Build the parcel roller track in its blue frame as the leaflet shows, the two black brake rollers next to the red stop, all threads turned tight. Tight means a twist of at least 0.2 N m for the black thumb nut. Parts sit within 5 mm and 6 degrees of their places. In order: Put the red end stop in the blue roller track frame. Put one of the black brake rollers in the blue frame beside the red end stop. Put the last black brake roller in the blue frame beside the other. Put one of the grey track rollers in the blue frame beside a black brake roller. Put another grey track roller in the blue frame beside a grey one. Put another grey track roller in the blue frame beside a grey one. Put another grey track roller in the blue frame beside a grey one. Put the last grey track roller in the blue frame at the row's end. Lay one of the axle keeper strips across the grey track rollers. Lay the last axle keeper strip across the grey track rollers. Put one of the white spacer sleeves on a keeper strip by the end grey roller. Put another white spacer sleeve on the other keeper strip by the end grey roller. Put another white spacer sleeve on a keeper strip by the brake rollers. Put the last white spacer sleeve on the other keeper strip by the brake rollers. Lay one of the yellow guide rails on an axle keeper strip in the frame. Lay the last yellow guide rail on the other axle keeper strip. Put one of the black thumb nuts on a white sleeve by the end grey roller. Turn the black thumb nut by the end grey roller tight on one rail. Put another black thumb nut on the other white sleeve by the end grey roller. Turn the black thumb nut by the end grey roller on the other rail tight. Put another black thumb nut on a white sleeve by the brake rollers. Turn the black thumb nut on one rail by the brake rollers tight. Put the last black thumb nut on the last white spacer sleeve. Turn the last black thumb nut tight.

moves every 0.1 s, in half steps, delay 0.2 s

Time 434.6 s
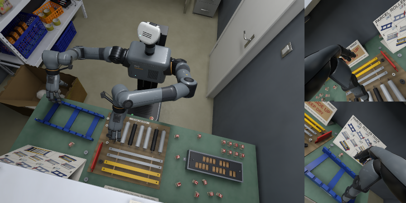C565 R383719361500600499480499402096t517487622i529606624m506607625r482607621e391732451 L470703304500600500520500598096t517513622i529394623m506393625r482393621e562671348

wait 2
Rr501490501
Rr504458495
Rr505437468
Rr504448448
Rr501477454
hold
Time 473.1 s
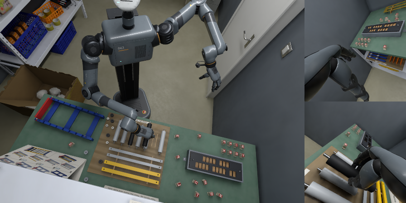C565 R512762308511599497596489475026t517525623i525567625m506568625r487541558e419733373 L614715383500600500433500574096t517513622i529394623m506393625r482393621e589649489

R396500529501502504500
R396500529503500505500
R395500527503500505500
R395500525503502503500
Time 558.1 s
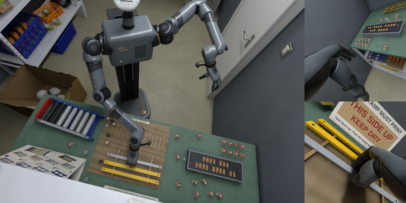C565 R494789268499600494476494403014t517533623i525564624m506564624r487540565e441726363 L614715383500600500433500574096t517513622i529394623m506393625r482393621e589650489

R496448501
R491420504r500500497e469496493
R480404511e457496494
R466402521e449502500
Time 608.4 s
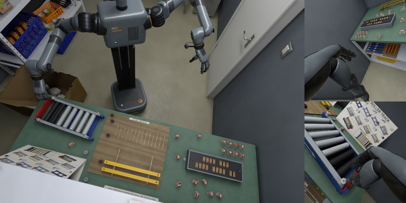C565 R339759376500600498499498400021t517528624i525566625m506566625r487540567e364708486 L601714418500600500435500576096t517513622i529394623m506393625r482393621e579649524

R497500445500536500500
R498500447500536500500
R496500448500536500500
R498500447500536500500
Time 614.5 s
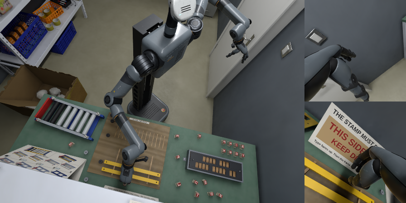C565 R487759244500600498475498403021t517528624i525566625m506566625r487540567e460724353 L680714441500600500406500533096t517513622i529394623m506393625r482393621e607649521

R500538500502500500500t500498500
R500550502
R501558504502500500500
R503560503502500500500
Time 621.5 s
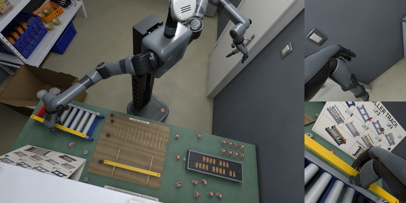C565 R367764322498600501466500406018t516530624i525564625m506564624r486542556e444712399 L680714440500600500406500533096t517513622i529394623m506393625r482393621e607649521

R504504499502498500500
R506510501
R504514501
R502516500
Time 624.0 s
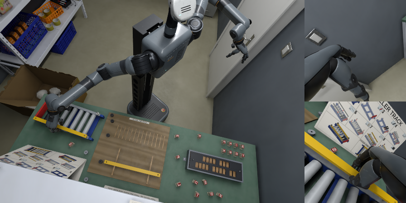C565 R368770322497600499469499405018t517530623i525564625m506564625r486543556e445714399 L680714440500600500406500533096t517513622i529394623m506393625r482393621e607649521

R500500500
R500506500
R500512502500500498500
R500514502
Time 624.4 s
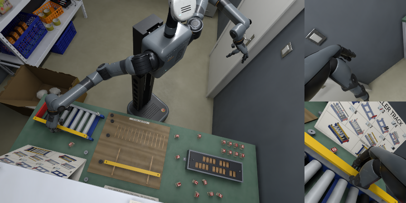C565 R368770322497600500469499405018t517530623i525564625m506564625r486543556e445714399 L680715440500600500406500533096t517513622i529394623m506393625r482393621e607649521

R500512500498500499500
R500508500t500510497
hold
hold
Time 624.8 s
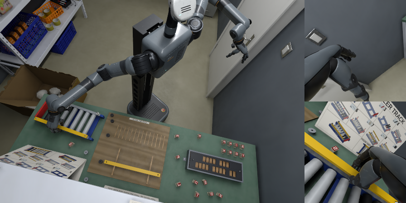C565 R368773322498600499469498405018t517530623i525564625m506564625r486543556e446714398 L680714440500600500406500533096t517513622i529394623m506393625r482393621e607649521

Rt500507498i500496499m500497499
Rt500502500i500499500m500499500
Rt500499500i500501500m500501500
Rt500499500i500501500
Rt500498500i500502500m500502500
Ri500502500m500502500
hold
Rr500499503
R500498500r500499505
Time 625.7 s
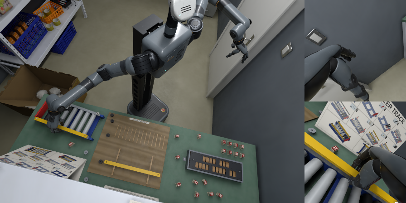C565 R368773322498600499469498405023t516527623i525567625m506567625r486543556e446714398 L680715440500600500406500533096t517513622i529394623m506393625r482393621e607649521

R500484500r500499505
R505468497r500499505
R529460485t501499500r500499505
R557460470r500499504
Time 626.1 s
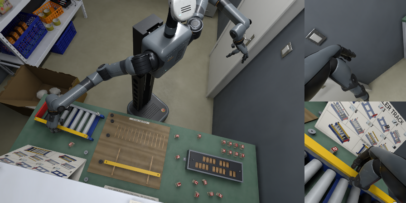C565 R368771322498600499469498405024t516527623i525567625m506567625r487542561e445714398 L680714440500600500406500533096t517513622i529394623m506393625r482393621e607649521

R580476456502498500500r500499503
R591492451
R596500448500498498500
R596500448500498498500
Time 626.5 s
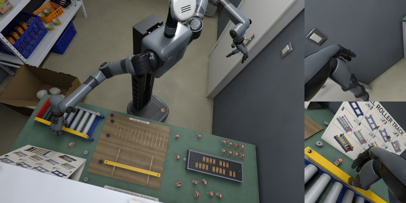C565 R381764315498600499469499405025t517526623i525567625m506567625r487540566e448715403 L680715441500600500406500533096t517513622i529394623m506393625r482393621e607649521

R596500448500498498500
R596500448
R596500448500498498500
R596500448
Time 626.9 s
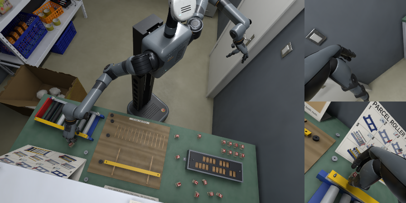C565 R401764304499600499470499405025t517526623i525567625m506567625r487540567e454721404 L680714440500600500406500533096t517513622i529394623m506393625r482393621e607649521

R596500448500496500500
R596500448e528530471
R595500448501498498500
R596500448501498498500
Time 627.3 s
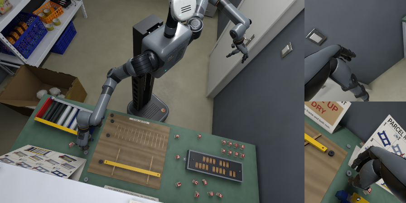C565 R422764293499600499472499404025t517526623i525567625m506567625r487540567e459727400 L680715440500600500406500533096t517513622i529394623m506393625r482393621e607649521

R596500448
R597500450500498500500
R597500450
R596500448500498500500
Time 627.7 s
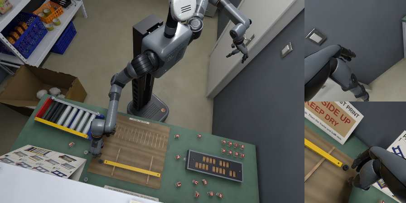C565 R443764281500600500473500404025t517526623i525567625m506567625r487540567e465733393 L680715440500600500406500533096t517513622i529394623m506393625r482393621e607649521

R595500448
R595500450500498498500
R597500450500498498500
R595502450500498500500
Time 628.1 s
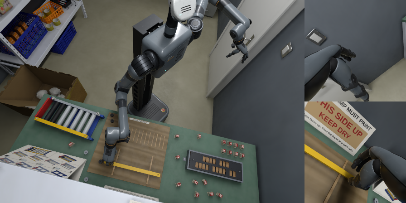C565 R463764270500600500474500404025t517526623i525567625m506567625r487540567e471737382 L680715440500600500406500533096t517513622i529394623m506393625r482393621e607649521

R591512451500498500500
R582530457
R560550469500498500500
R540564480
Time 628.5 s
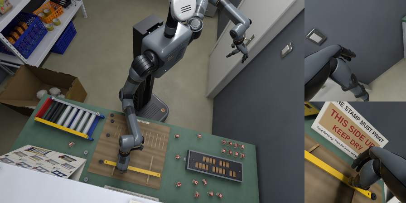C565 R483766259500600500475500403025t517526623i525567625m506567625r487540567e479740371 L680715440500600500406500533096t517513622i529394623m506393625r482393621e607649521

R520560491
R507544496
R500524500
R500508500
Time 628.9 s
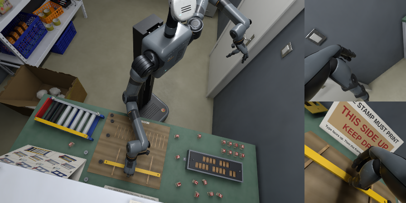C565 R491778255500600501476501403025t517526623i525567625m506567625r487540567e485742367 L680715440500600500406500533096t517513622i529394623m506393625r482393621e607649521

hold
hold
R499512502
R499524504500498498500
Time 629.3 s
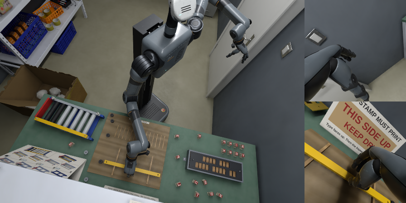C565 R491780255500600500476500403025t517526623i525567625m506567625r487540567e485742368 L680715440500600500406500533096t517513622i529394623m506393625r482393621e607649521

R499528504
R500526502
R500522500
R500518500
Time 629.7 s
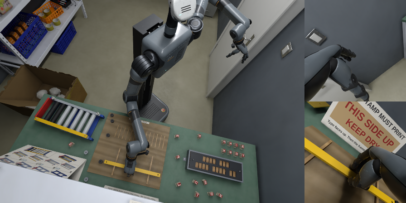C565 R491785256501600500477500403025t517526623i525567625m506567625r487540567e485742369 L680715440500600500406500533096t517513622i529394623m506393625r482393621e607649521

R500510500
hold
hold
Rt500503500i500496500m500497500
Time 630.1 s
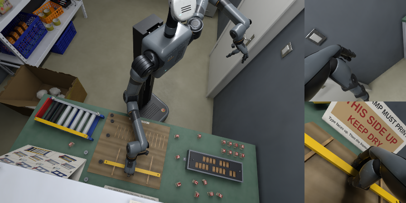C565 R491788256501600500477500403025t517526623i525567625m506567625r487540567e486742369 L680715440500600500406500533096t517513622i529394623m506393625r482393621e607649521

Rt500505500i499494500m500494500
Ri499494500
Rt500499500i500498499
Rt500504499i500497499m500498499
Rt501509498i500496499m500497498r500500498
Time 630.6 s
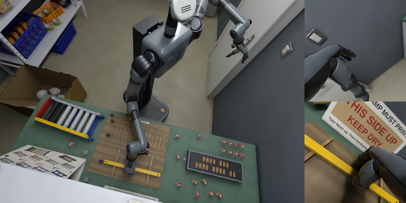C565 R491788256501600500477500403019t517528624i525563625m506563625r487540567e486742369 L680715440500600500406500533096t517513622i529394623m506393625r482393621e607649521

R500498500t501513497i500495499m500496498r500500497
R500482500
R498462500i499493498m500495498r500500497
R493434506r500500497
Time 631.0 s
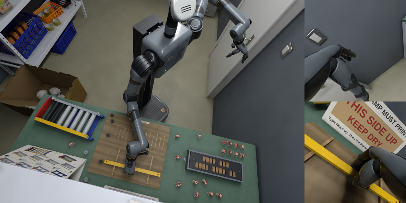C565 R491787256501600500476501403018t517529624i525563625m506563625r487540564e486742369 L680715440500600500406500533096t517513622i529394623m506393625r482393621e607649521

R487414513e478494501
R472408527r500500497e470492511
R457416543500502500500e465492525
R440436560
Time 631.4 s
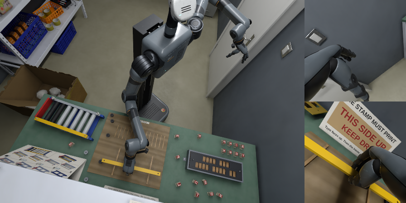C565 R489773258501600500477500403017t517529624i525563625m506563625r487540561e483742369 L680715440500600500406500533096t517513622i529394623m506393625r482393621e607649521

R429460571r500501498
R422480577502502501500
R420494579e448472583
R420500579502502500500r500501499e429452591
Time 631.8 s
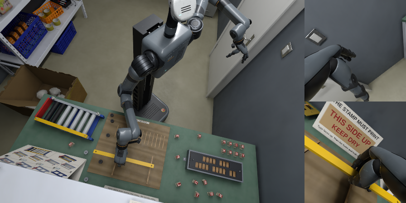C565 R476761271501600499475499403017t517529624i525563625m506563625r487541558e476740379 L680715440500600500406500533096t517513622i529394623m506393625r482393621e607649521

R420500579500502500500e422432595
R420500579500502500500e438430593
R420500579502502500500e467442586
R422498578e491454580
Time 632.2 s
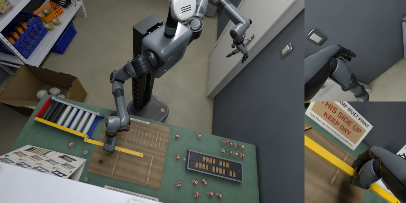C565 R459761288500600500474500403017t517529624i525563625m506563625r487542557e463731398 L680714440500600500406500533096t517513622i529394623m506393625r482393621e607649521

R424498576500502500500e512468573
R422500577500504500500e516470568
R420502579
R420500579500502502500
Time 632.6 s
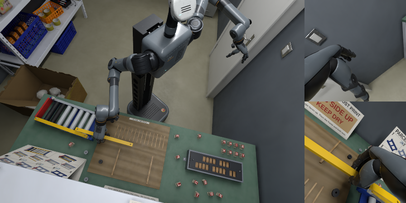C565 R442760305500600500473500404017t517529624i525563625m506563625r487542557e460720416 L680715440500600500406500533096t517513622i529394623m506393625r482393621e607649521

R420500577500502502500e514462550
R422500577e507454546
R422500578502502500500e504454540
R420500579502504500500e511474530
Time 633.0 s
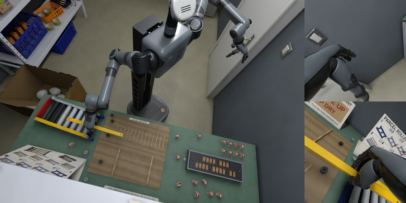C565 R425761322499600500471500404017t517529624i525563625m506563625r487542557e463712428 L680714441500600500406500533096t517513622i529394623m506393625r482393621e607649521

R420500577e519494520
R422500577500502502500e518500514
R422500577500502502500e511498510
R422500578e503496505
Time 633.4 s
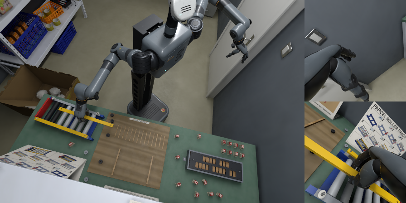C565 R408761339500600500470500405017t517529624i525563625m506563625r487542557e465706435 L680715440500600500406500533096t517513622i529394623m506393625r482393621e607649521

R422500578500502500500e496494501
R423500574e491494498
R430500566500502502500e486494495
R452510547502502501500e490500492
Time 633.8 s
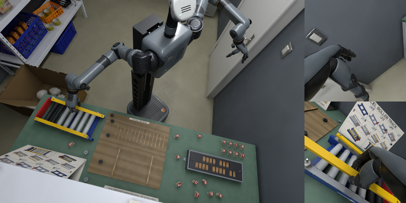C565 R392761356499600500468500405017t517529624i525563625m506563625r487542557e466705436 L680715440500600500406500533096t517513622i529394623m506393625r482393621e607649521

R476518526
R492516510
R497506503
hold
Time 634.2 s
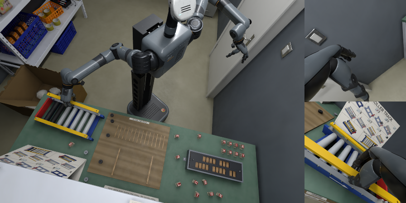C565 R383763365499600500468500405017t517529624i525563625m506563625r487542557e464705435 L680714440500600500406500533096t517513622i529394623m506393625r482393621e607649521

hold
hold
R501506498
R501512496500502498500e496496499
R501516496e494492499
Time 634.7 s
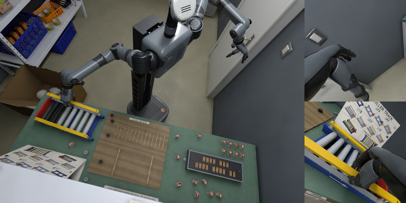C565 R382764365499600501468500405017t517529624i525563625m506563625r487542557e464705435 L680715441500600500406500533096t517513622i529394623m506393625r482393621e607649521

R500514498500500500500e496494501
R498510500e498498500
hold
Rt502512497r500501499
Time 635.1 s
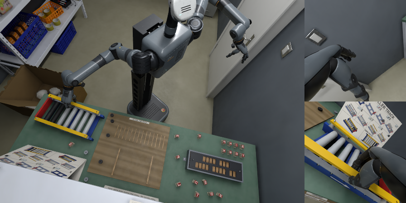C565 R383767364499600500467500406017t517529624i525563625m506563625r487542557e463704434 L680715440500600500406500533096t517513622i529394623m506393625r482393621e607649521

hold
R502500500
R500504500498500499500
R500508500497500497500
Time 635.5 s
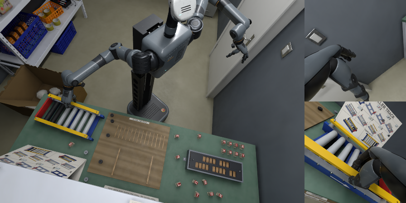C565 R382767364499600500467500406017t517529624i525563625m506563625r486543556e463704434 L680715440500600500406500533096t517513622i529394623m506393625r482393621e607649521

R500510500499500496500
R500510500499500496500e493496498
R500508500e494494499
hold
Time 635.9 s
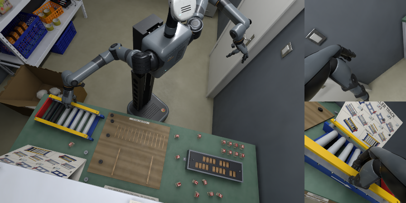C565 R383769364501600499467500406017t517529624i525563625m506563625r486543556e462705434 L680715440500600500406500533096t517513622i529394623m506393625r482393621e607649521

R500500500
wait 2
R500506500
R498512500
R498514500502500500500
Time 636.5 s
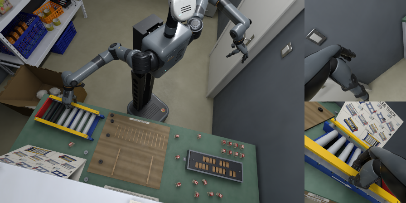C565 R383770364502600499467499406017t517529624i525563625m506563625r486543556e461704434 L680715440500600500406500533096t517513622i529394623m506393625r482393621e607649521

R498512500e502514491
Re504514493
hold
hold
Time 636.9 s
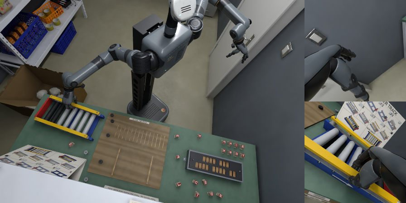C565 R382773364502600500467500405017t517529624i525563625m506563625r486543556e461706432 L680714440500600500406500533096t517513622i529394623m506393625r482393621e607649521

hold
R500500500t501506499i500497499m500498499
Rt499500500i500499500m500499500
Rt500499500i500501500m500501500
Rt500499500i500502500m500502500
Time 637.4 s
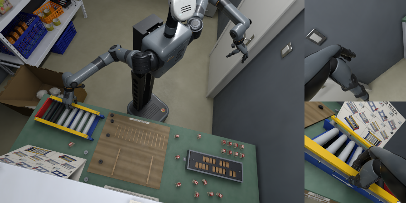C565 R382773364502600500467500406018t517529624i525563625m506563625r486543556e462707432 L680715441500600500406500533096t517513622i529394623m506393625r482393621e607649521

Rt500498500i500503500m500503500
Rt500498500i500503500m500503500
Rt500495500i501506500m500506500r500499504
Rt500497500r500497506
Rr500497507
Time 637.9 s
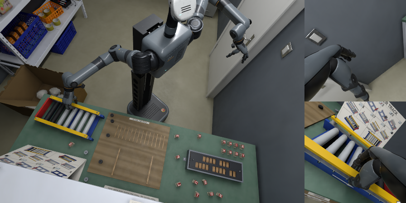C565 R382773364502600500467500406024t517526624i525566625m506566625r486543556e462707432 L680715440500600500406500533096t517513622i529394623m506393625r482393621e607649521

Rm500501500r500499505
Rr500500504
hold
R500492500r500500502
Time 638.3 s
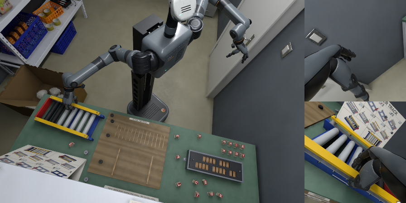C565 R382773364502600500467500406031t517523624i526571625m506571625r487540564e462707432 L680715440500600500406500533096t517513622i529394623m506393625r482393621e607649521

R500476500
R509464487
R522458462500502500500
R536468438500504500500
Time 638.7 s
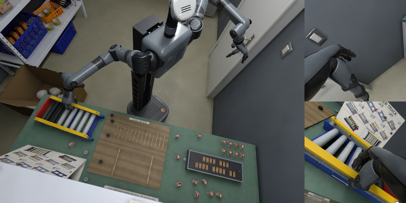C565 R382771364502600500467500406032t517523624i526571625m506571625r487540566e462706433 L680714440500600500406500533096t517513622i529394623m506393625r482393621e607649521

R546484419500506500500e498500499
R554496409500506500500e497512488
R556500406500506500500e504538474
R556500406498506500500e515564459
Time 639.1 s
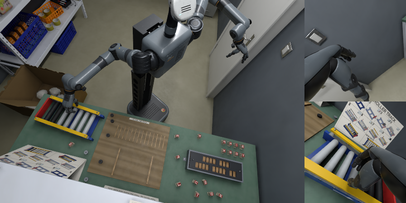C565 R389764353502600500464500407032t517523624i526571625m506571625r487540566e462705433 L680715441500600500406500533096t517513622i529394623m506393625r482393621e607649521

R552500407498508500500e512562454
R552500409500508500500e503546454
R554500409500506502500
R554500409500506502500
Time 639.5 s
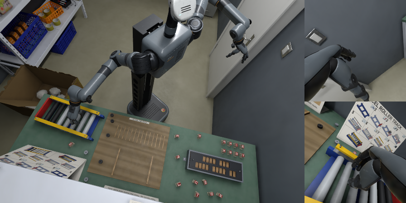C565 R400764333502600499459500409032t517523624i526571625m506571625r487540566e463715426 L680715441500600500406500533096t517513622i529394623m506393625r482393621e607649521

R554500407500506500500
R554500407500506500500
R554500409500508502500
R554500409500508502500
